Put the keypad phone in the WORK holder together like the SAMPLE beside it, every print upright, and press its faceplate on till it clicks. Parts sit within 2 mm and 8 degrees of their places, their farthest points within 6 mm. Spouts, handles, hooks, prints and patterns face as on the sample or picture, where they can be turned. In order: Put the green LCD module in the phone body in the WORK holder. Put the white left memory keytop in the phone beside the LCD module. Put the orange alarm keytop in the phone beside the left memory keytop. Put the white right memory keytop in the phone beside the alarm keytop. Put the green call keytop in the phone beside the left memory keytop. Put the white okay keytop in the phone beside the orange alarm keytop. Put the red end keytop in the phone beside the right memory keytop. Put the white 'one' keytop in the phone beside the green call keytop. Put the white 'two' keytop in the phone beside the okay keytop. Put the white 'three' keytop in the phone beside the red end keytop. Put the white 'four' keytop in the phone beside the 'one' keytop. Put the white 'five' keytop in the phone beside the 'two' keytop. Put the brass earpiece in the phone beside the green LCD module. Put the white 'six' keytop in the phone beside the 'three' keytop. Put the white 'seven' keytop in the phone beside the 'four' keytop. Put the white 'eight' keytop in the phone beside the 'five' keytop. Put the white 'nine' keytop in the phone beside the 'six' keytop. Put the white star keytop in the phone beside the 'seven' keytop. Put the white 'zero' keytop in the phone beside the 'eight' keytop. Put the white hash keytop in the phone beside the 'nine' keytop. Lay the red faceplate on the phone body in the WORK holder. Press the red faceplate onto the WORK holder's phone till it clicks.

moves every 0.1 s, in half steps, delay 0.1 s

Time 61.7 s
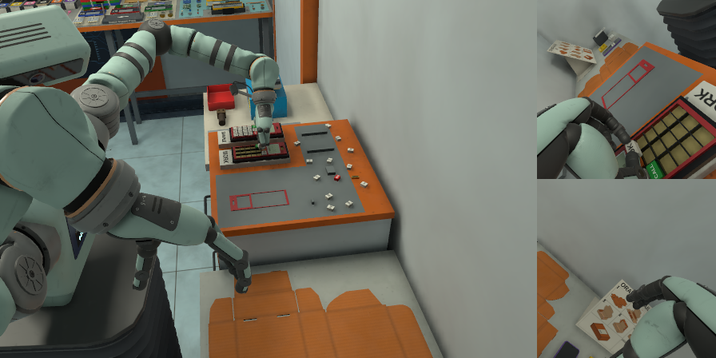C537 R478590330500600500600500502081t513490603i518589604m503590605e406591296 L488677522492600498484501599005t514474590i515450592m505464558e423610551

L496498499
hold
hold
L498498501500496500500
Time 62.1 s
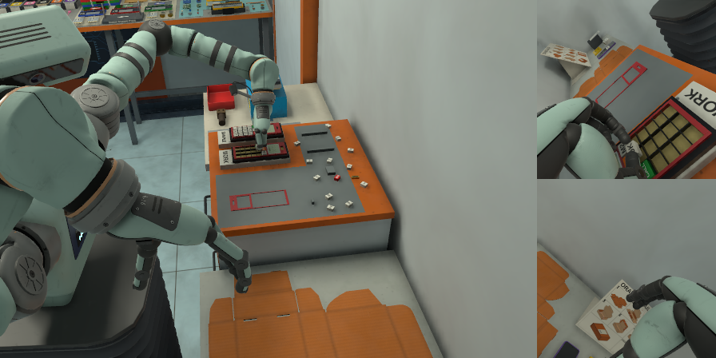C537 R478590330500600500600500502081t513490603i518589604m503590605e406591296 L487678522491600499486500599005t514474590i515450592m505464558e423610551

L496500501500494500500
L496502501500496500500
L498504501
L498504501
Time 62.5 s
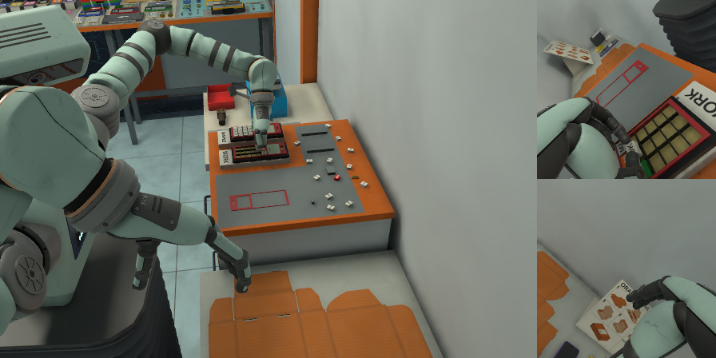C537 R478590330500600500600500502081t513490603i518589604m503590605e406591296 L487678522490600498483500599005t514474590i515450592m505464558e422610552

L498504499
L498502499
L498500501
L498500501
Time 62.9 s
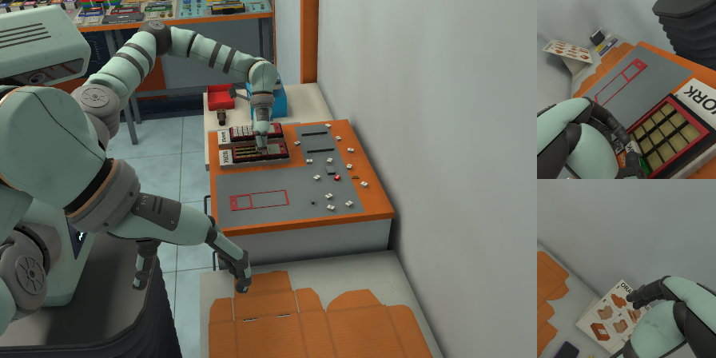C537 R478590330500600500600500502081t513490603i518589604m503590605e406591296 L487680522490600498483500599005t514474590i515450592m505464558e423611552

hold
hold
hold
L498496499t500499500i500501500
